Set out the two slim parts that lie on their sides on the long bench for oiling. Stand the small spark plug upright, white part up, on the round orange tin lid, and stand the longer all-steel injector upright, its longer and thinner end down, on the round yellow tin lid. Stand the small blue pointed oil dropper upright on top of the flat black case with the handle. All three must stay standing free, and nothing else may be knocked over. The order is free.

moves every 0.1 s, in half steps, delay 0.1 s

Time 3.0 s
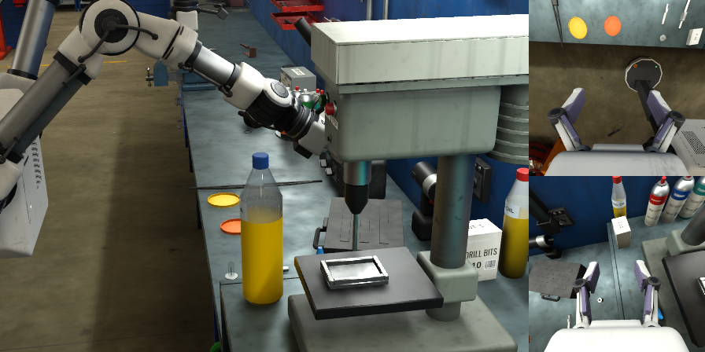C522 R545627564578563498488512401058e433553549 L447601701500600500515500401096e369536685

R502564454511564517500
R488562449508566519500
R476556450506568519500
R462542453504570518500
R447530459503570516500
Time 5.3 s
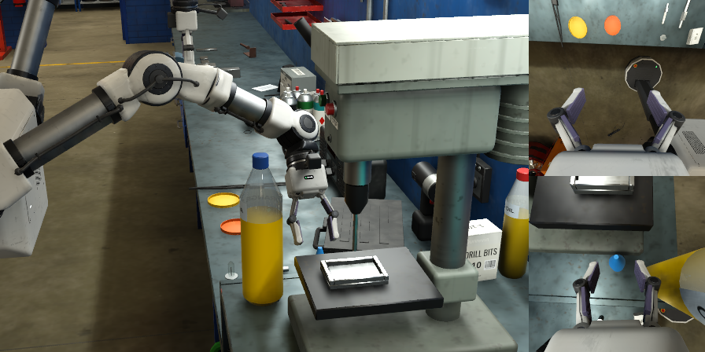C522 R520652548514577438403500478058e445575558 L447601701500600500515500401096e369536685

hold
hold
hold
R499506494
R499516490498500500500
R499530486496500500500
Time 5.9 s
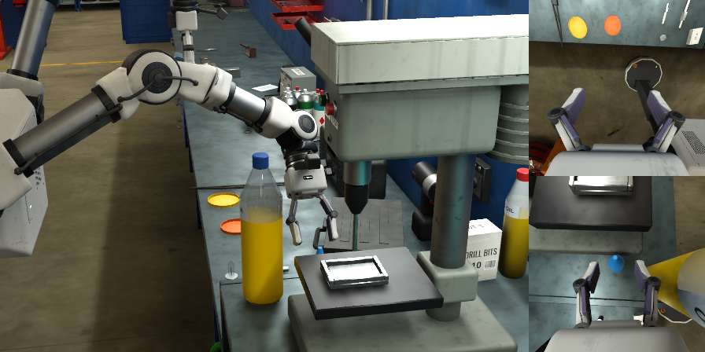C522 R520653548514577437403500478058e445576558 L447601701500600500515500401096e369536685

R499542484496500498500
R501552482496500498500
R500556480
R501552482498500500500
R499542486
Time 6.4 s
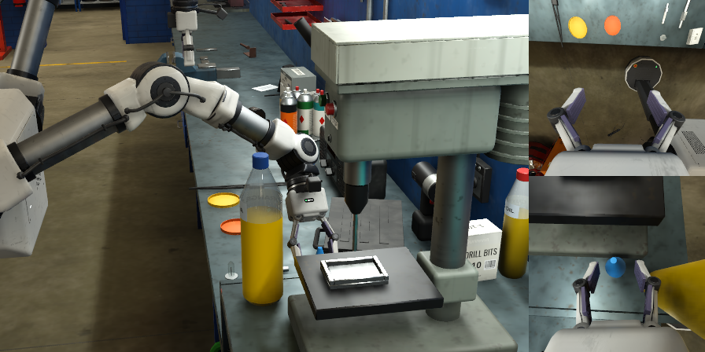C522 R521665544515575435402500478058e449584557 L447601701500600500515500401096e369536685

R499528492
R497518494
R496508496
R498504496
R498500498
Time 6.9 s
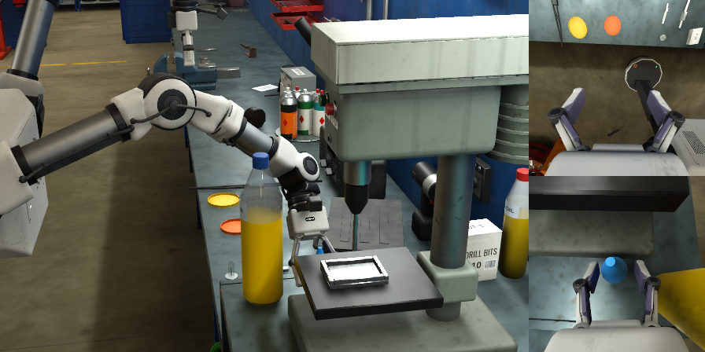C522 R521671543515574435402500478058e451587556 L447601701500600500515500401096e369536685

hold
hold
R498498498500500498474
hold
hold
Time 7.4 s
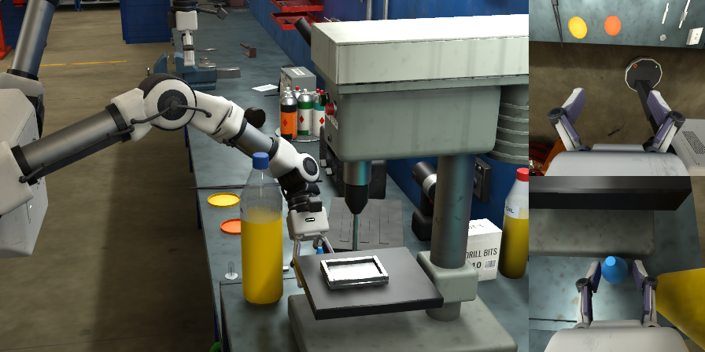C522 R521671543515574435402500478039e451586557 L447601701500600500515500401096e369536685

hold
R496490496
R496476496500500500492
R500456500502496500500
R505438506504492500500
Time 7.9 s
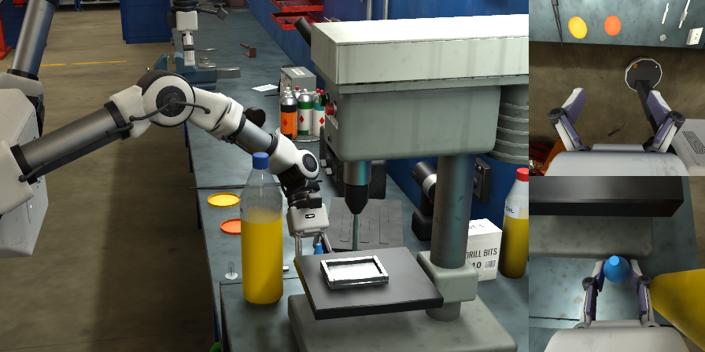C522 R522666543516575435403500476038e450583557 L447601701500600500515500401096e369536685

R520440522508478501500
R539464543512458501500
R551486558514442497500
R557494565514436495500
R556496569511434491500
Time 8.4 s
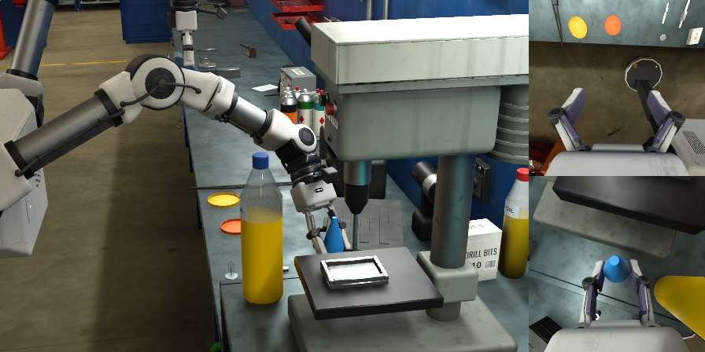C522 R534659557540580455422505438038e446577558 L447601701500600500515500401096e369536685

R556498571505436486500
R554504571499436484500
R554512575495436484500
R550524578493434483500
R541534582494436481500
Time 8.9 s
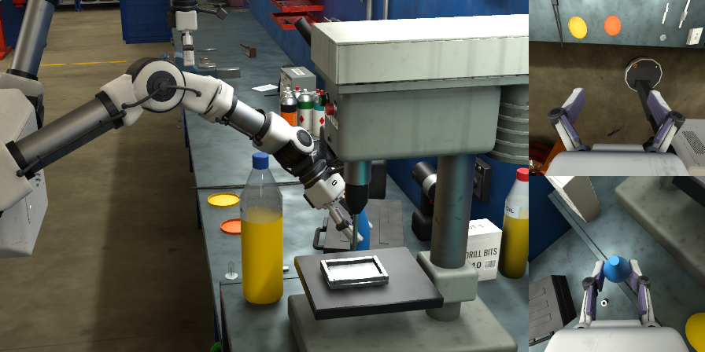C522 R547662574566573481462509408038e447582560 L447601701500600500515500401096e369536685

R529542585493436483500
R516550592493434485500
R502554593493434487500
R490558594493436491500
R484550577497444494500
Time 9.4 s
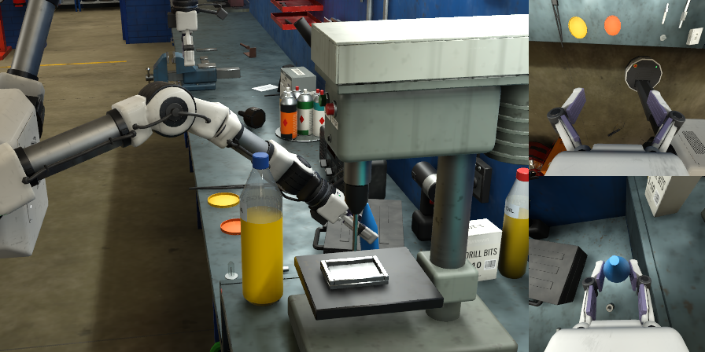C522 R551675598574565516519503402038e450595563 L447601701500600500515500401096e369536685

R482534549498462498500
R482524527500476500500
R480520518500480500500
R481518516500482500500
R481516516500482498500
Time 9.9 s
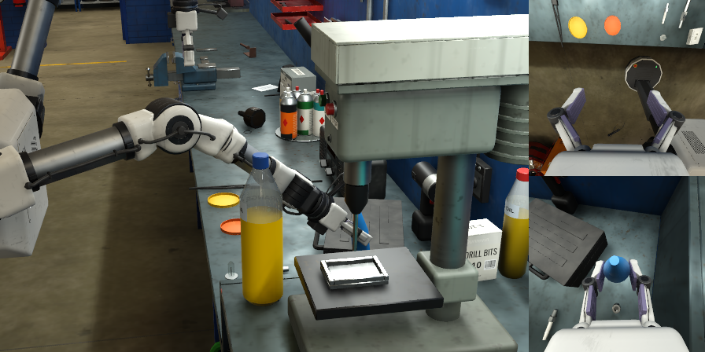C522 R549682608568565533542501409038e452601563 L447601701500600500515500401096e369536685

R472522526498474498500
R459534537496460502500
R447550540494450505500
R439564529491448511500
R443574515491456513500
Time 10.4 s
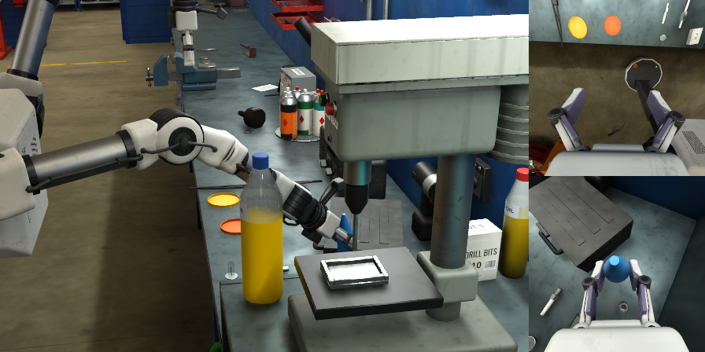C522 R539692618552569550571499429038e453608562 L447601701500600500515500401096e369536685

R458578502491470511500
R474570496494484505500
R484548495498492502500
R490526495
R492512495
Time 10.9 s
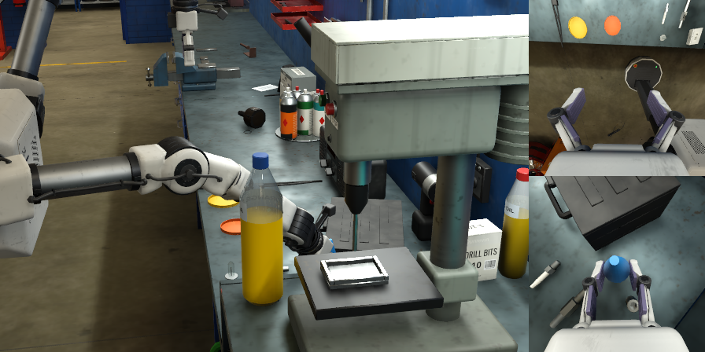C522 R534708619539574554581500441038e455620560 L447601701500600500515500401096e369536685

R494504496
hold
hold
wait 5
R492496495
hold
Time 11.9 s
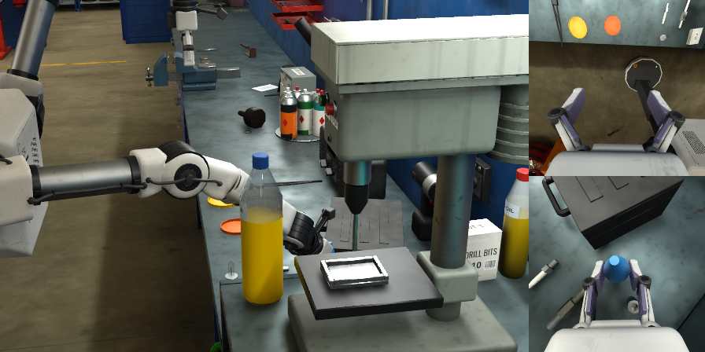C522 R534709618540574554581500441038e455621560 L447601701500600500515500401096e369536685

R492496495
hold
hold
R494502496
R494508496
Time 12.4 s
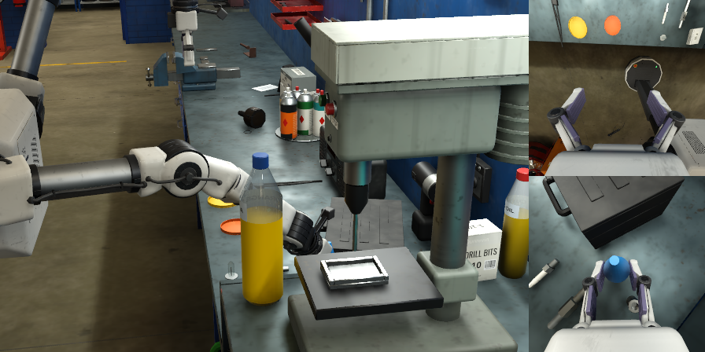C522 R533709618540574554581500441038e455621560 L447601701500600500515500401096e369536685

R494518496
R494524496
R494522496
R496512496
R494504496
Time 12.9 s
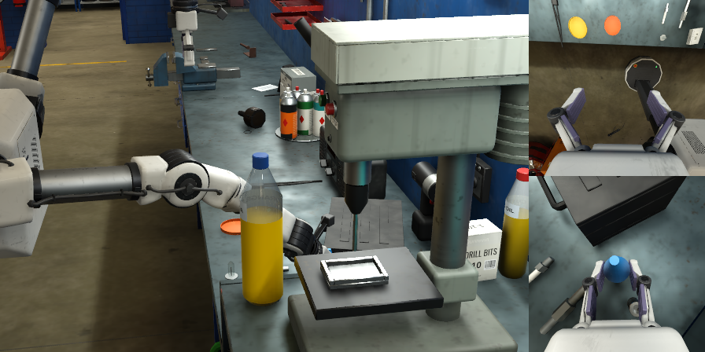C522 R533714618540574554581500441038e455627560 L447601701500600500515500401096e369536685

hold
hold
hold
R494502496500500500524 L498498496500500500462
hold
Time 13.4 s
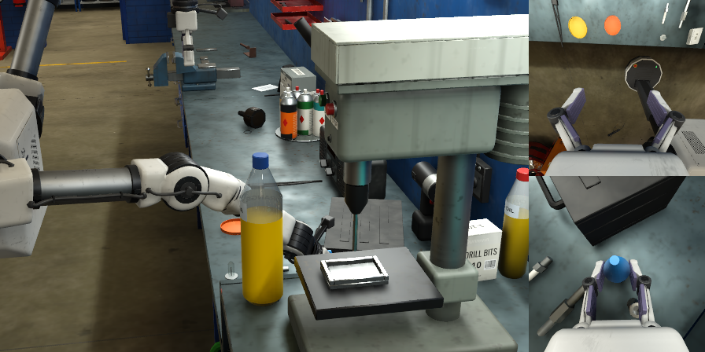C522 R533714618540574554581500441046e455627559 L447601700500600500515500401086e369536685

R494500496
hold
hold
hold
R492488495 L503504492504500500500
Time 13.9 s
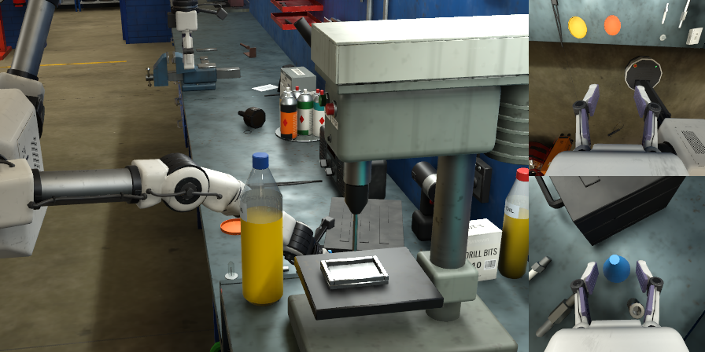C522 R533714618540574554581500441062e455627559 L447601700500600500515500401058e369536685

R493472493 L515518485510502499500
R491444489 L533538471520506498500
R489414485 L550556456532512497500
R492388477500502502500 L563570443539516493500
R497372466498510502500 L570580436539522489500
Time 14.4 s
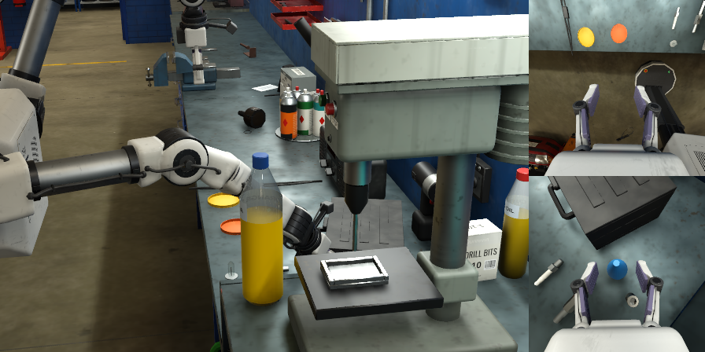C522 R533698616540574554580500440062e454609561 L457612693502598521508520402058e381533670

R504370450498522504500 L574584434535526487500
R512378433498532504500 L574586434529530484500
R517390421498540502500 L572588432520532482500
R519398419498544500500 L572590428510534479500
R514418433500538498500 L570590428502534478500
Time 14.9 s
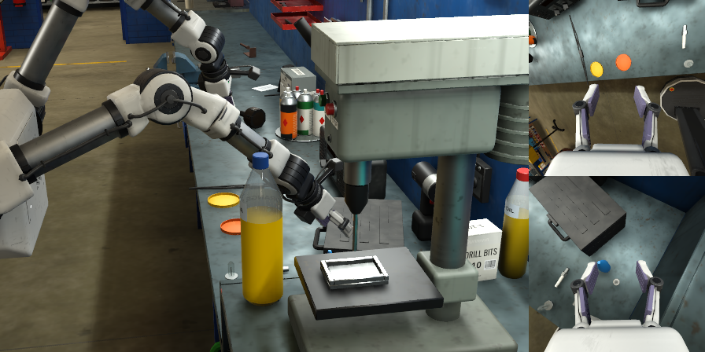C522 R538666598554575538557500418062e447581559 L479638674525588539487543411058e403538644

R508442452502526498500 L570592426492534475500
R502470470500516500500 L566592425484530477500
R499484484500510500500 L567594423478530476500
R497492492 L563594423472528478500
L557596418466526479500
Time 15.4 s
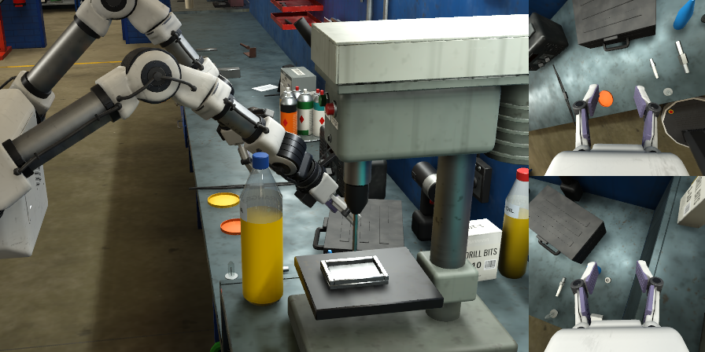C522 R539660593559574532548500412062e444574557 L496662654548586516471533410058e419552636

L555596418464524479500
L555596418462524479500
L555594422461520481500
L556596424461518483500
L558592429465516483500
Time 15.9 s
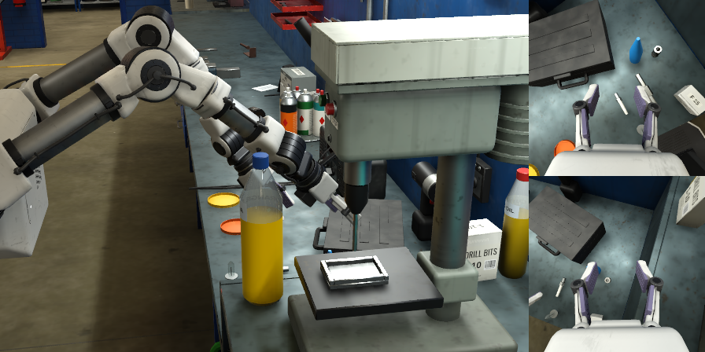C522 R539660593559574532548500412062e444574557 L510685636560578484460511409058e436575638

L555584438471514486500
L546566454479508488500
L531542470487504493500
L517520483
L507508493
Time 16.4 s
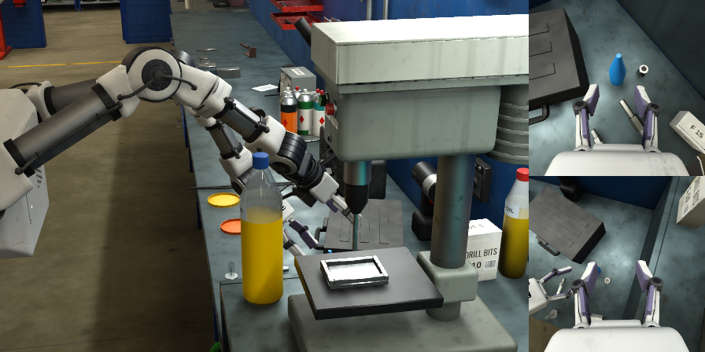C522 R539660593559574532548500412062e444573557 L521700626564570467454500411058e444595639

L500502496
L498500498
hold
hold
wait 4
R494500498 L494496500
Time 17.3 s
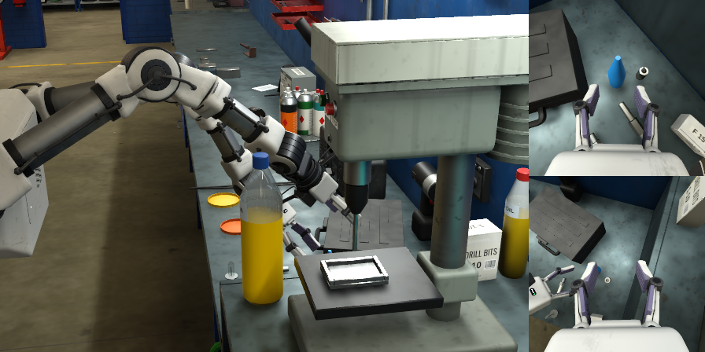C522 R539660593558574532548500412062e444574557 L521701625564570467454500411058e444596639

R494502500
hold
R494500498 L496498498
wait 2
L500504496
L507510493
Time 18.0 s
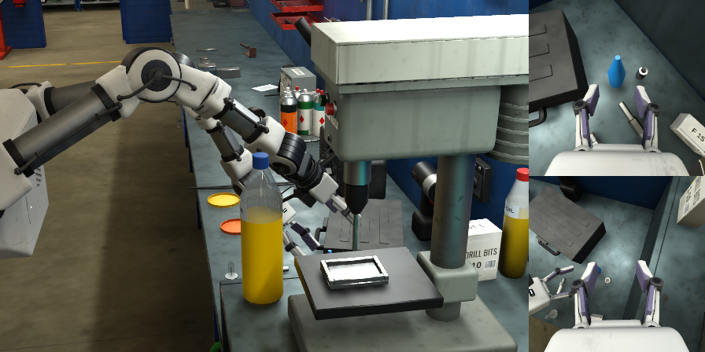C522 R539660593558574532548500412062e444574557 L521701625564570467454500411058e444596639

L515520489
L523526486
L527536484
L532536483
L527532484
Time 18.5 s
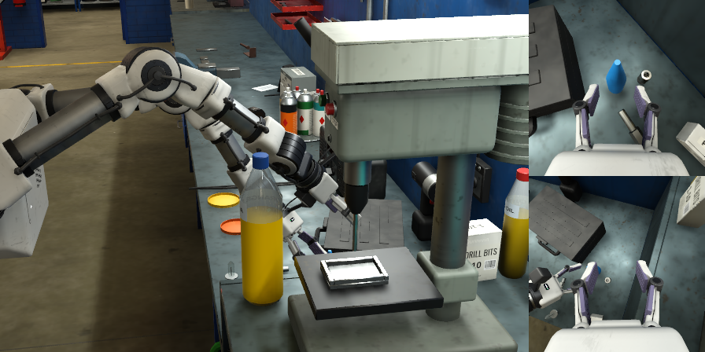C522 R539660593559574532548500412062e444574557 L527708622564570467454500411058e446607638

L523526486
L515516489
L507510493
L500504496
L498500498
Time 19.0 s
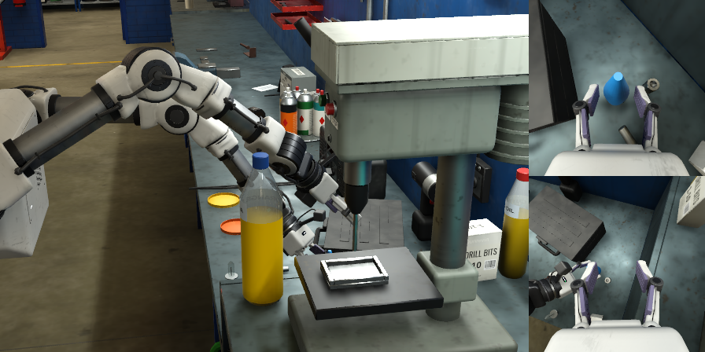C522 R539660593558574532548500412062e444574557 L533714619564570467454500411058e446615637

hold
hold
hold
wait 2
L492498499
hold
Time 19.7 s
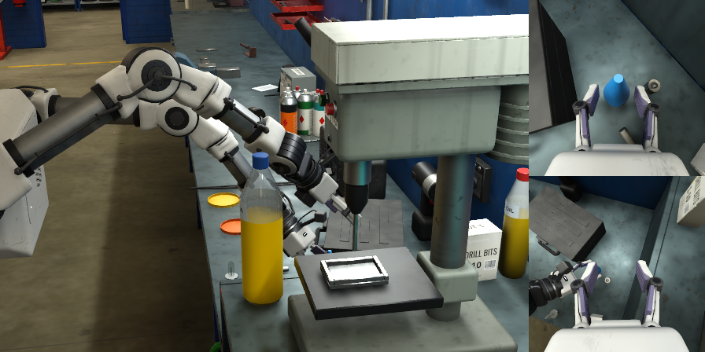C522 R539660593558574532548500412062e444574557 L533714619564570467454500411058e446615637

hold
hold
L494498498500500500474
hold
hold
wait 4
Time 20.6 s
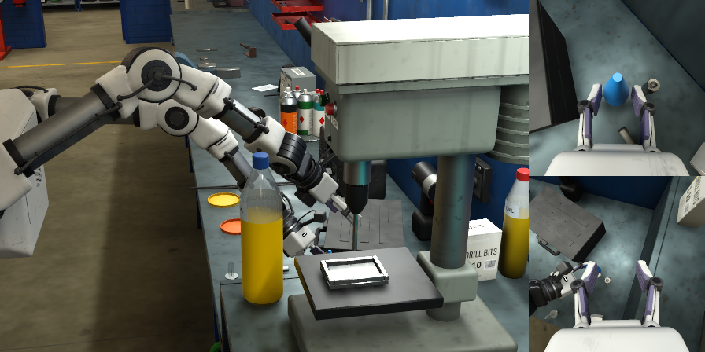C522 R539660593558574532548500412062e444574557 L533714619564570467454500411038e446615637

hold
L494490500500500498492
L494476500
L496448500500500500500
L496418498
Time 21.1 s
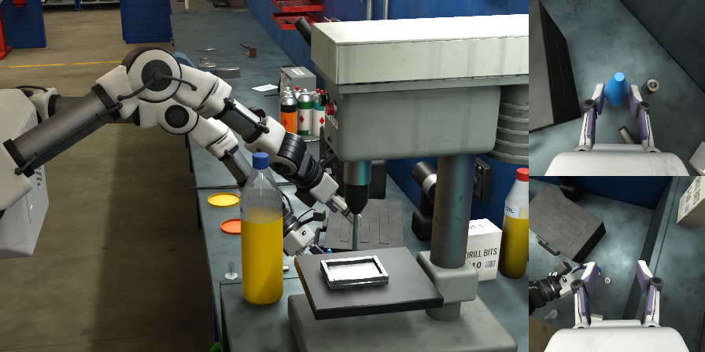C522 R539660593558575532548500412062e444574557 L533709619564569467455500411038e446611637

L497400514500498502500
L502392542498494502500
L508392571494490501500
L513402589494486501500
L516412600494484501500
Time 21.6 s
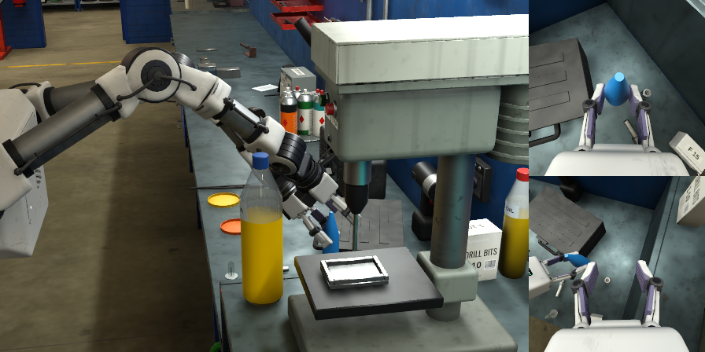C522 R539660593558574532548500412062e444574557 L535684632565569470461497408038e442590643

L521420606494482501500
L525436608496482502500
L531454615498480500500
L536482619502478500500
L540514618506476499500
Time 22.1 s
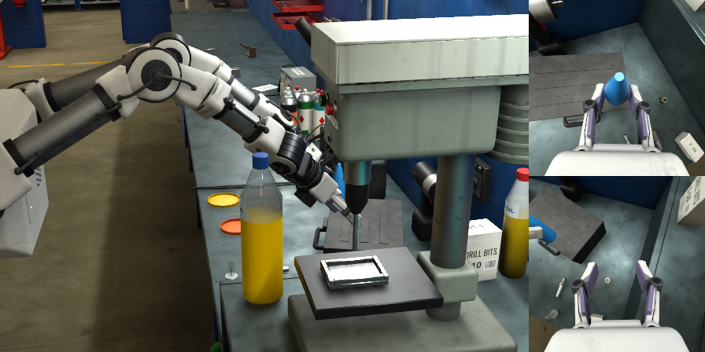C522 R539660593558574532548500412062e444574557 L542670658568569477474493404038e440589659

L538544599510478499500
L528568573510482497500
L516570544508488497500
L504552518504494496500
L496530502
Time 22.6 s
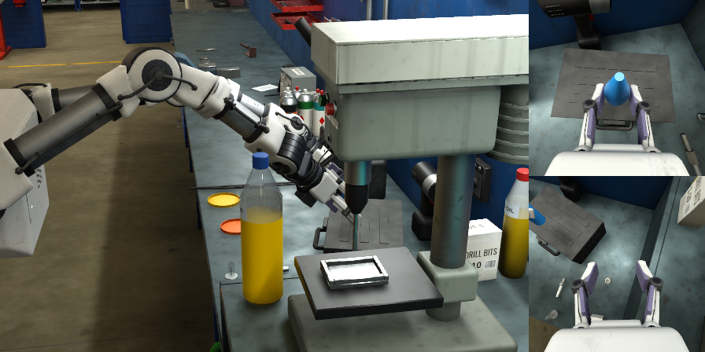C522 R539660594558575532548500412062e444574557 L551684678571570491488499401038e443611665

L492514495
L492506495
hold
hold
hold
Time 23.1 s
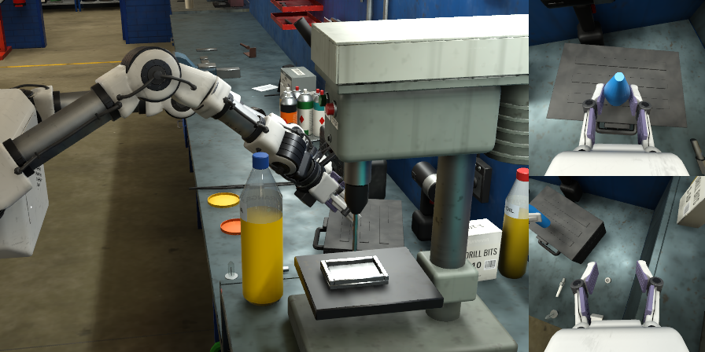C522 R539660594558574532548500412062e444574557 L551687679571570492489500401038e443613665

hold
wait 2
L492496495
L493494493
hold
hold
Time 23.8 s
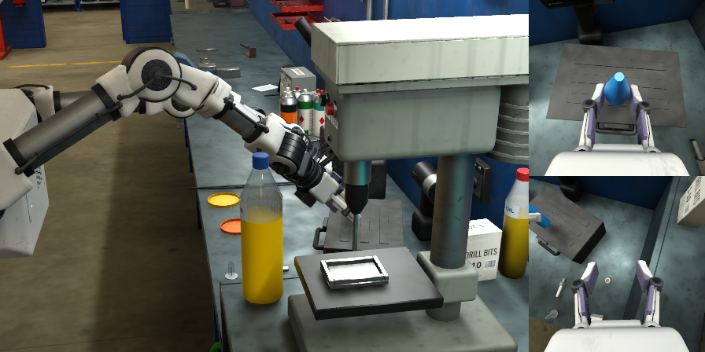C522 R539660594558574532548500412062e444574557 L551687678571570492489500401038e443613664

hold
L492504497500498498500
L492510497
L492518495
L492522495
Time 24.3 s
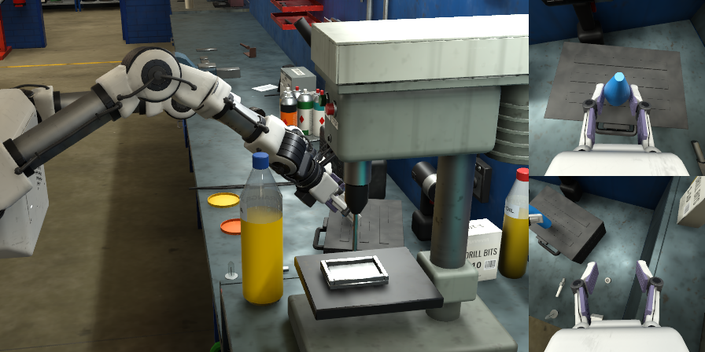C522 R539660594558574532548500412062e444574557 L551689678572569492490500401038e443615664

L492520497500500498500
L492514497
hold
hold
hold
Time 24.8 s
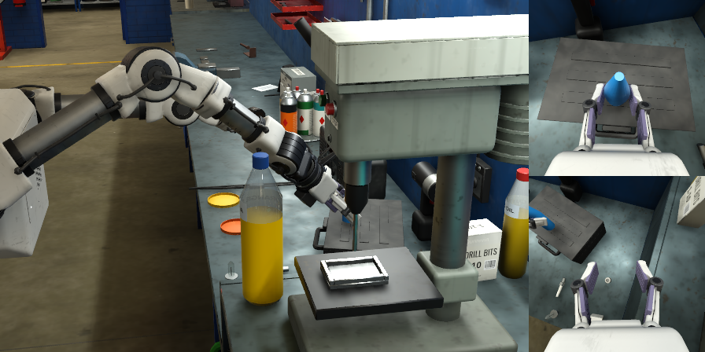C522 R539660594558574532548500412062e444574557 L551692678572569492490500401038e443618664

hold
L492502495500500500520
hold
hold
hold
L484490499500502500500
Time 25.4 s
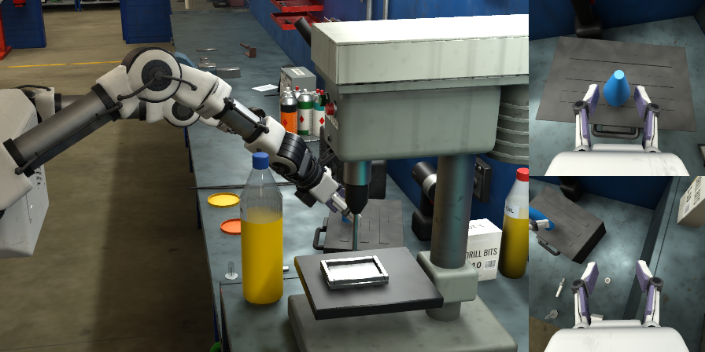C522 R539660594558575532548500412062e444574557 L551693678572569492490500401058e443619664

L470482499
L452468500498502500500
L436458501
L422446497500498502500
L407438488498496504500
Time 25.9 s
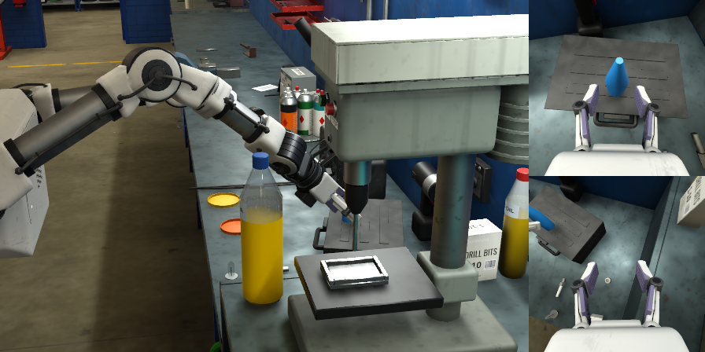C522 R539660594558575532548500412062e444574557 L542687679572569491489499401058e440598667

L397450463493494509500
L392480429487490515500
L394510405486486521500
L396532397490484525500
L402550401494486528500
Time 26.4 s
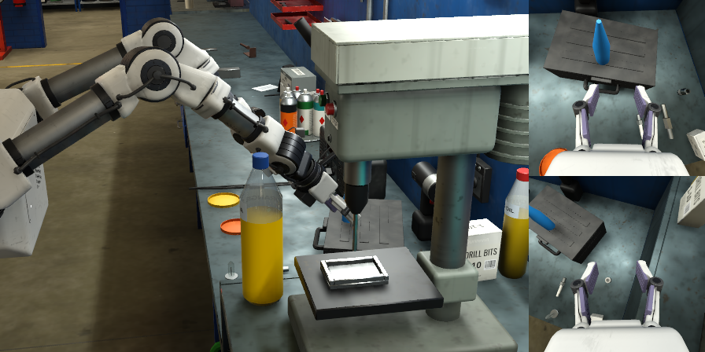C522 R539660594558575532548500412062e444574557 L517680666565575493499491400058e434575659

L405566410500490528500
L418580423502492524500
L441592441502494518500
L467586461503498512500
L488564481501500506500
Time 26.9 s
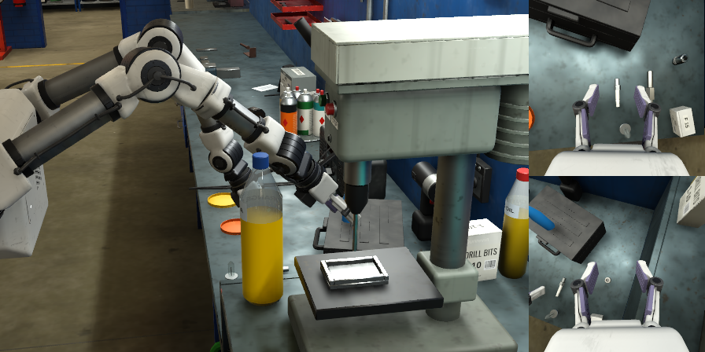C522 R539660593559574532548500412062e444574557 L499699647550587498510492401058e439582642

L497536494
L498516498
L498504498500500500500
hold
hold
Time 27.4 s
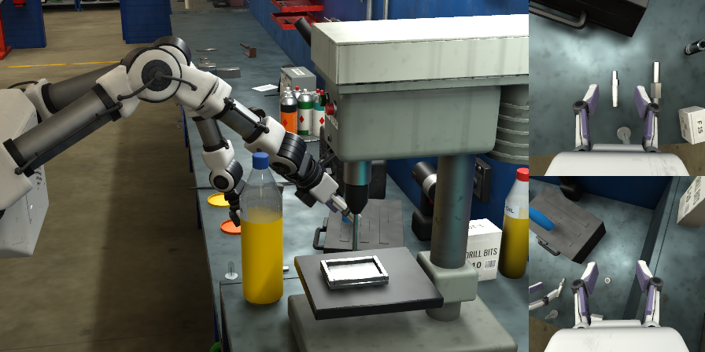C522 R539660593559574532548500412062e444574557 L499707645548588499510493401058e441586641

hold
hold
hold
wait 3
L500500502
L502500502
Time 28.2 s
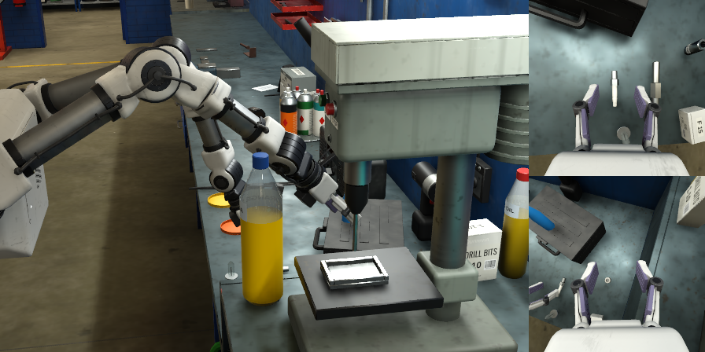C522 R539660593558574532548500412062e444574557 L499707646548588499510493401058e441587641

hold
hold
hold
L498506498500500500492
L502518500
L506534500500502500500
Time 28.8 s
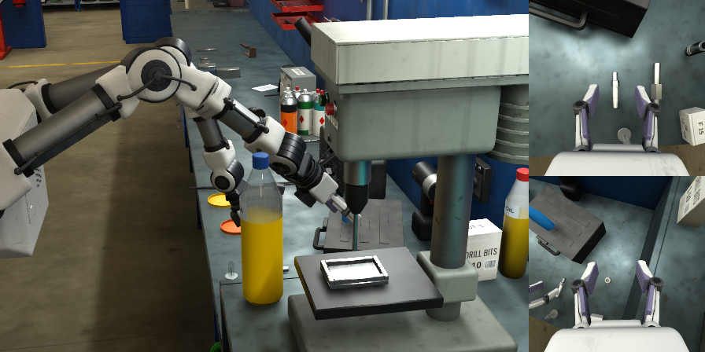C522 R539660593559574532548500412062e444574557 L499708646548588499510493401050e442589642

L510544501500504500500
L510550499
L508544499
L504532498
L502518498
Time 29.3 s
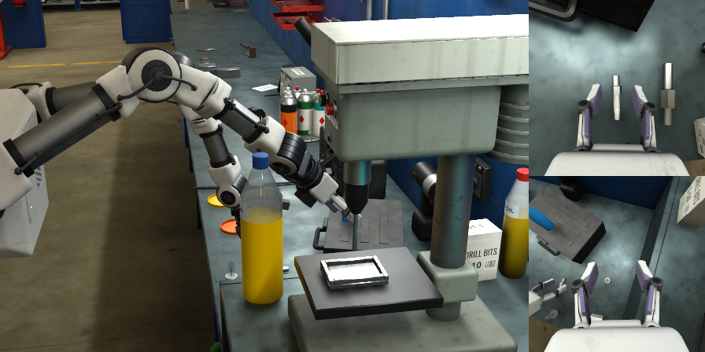C522 R539660593558574532548500412062e444574557 L503720646547588498508493401050e445600644

L500508498
L498504500
hold
hold
hold
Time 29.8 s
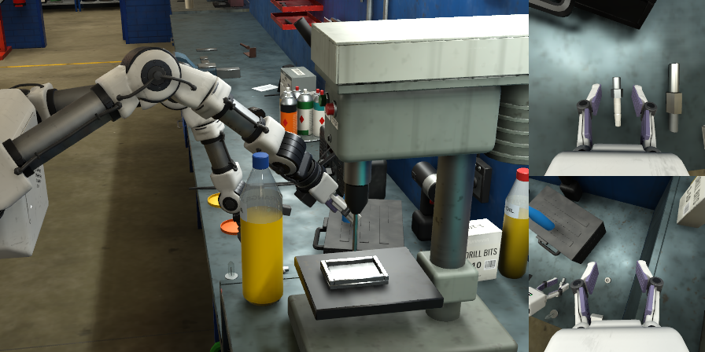C522 R539660593558574532548500412062e444574557 L503722646548588498508493401050e445601644

L496498498500500500462
hold
hold
hold
hold
hold
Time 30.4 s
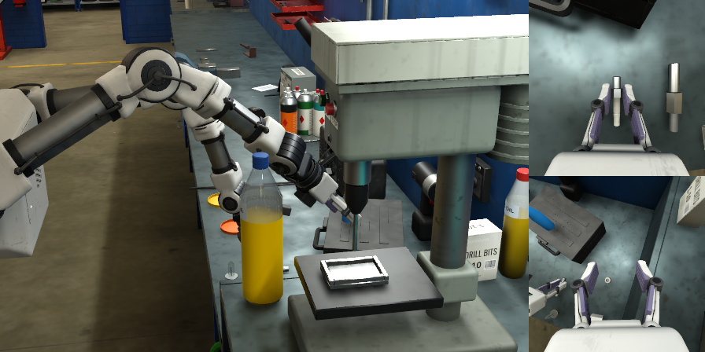C522 R539660593558574532548500412062e444574557 L503722646548588498508493401020e445601644

L498490498
L498478498500500500490
L496454498
L496430498
L489420509510510505500
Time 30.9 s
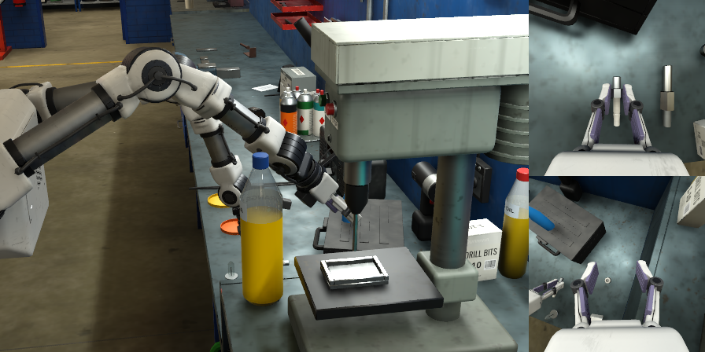C522 R539660594558575532548500412062e444574557 L503713646548588498509493401019e443594643

L475426530525526512500
L471444538529530514500
L478472526521520512500
L485492515513512507500
L487498509510510505500
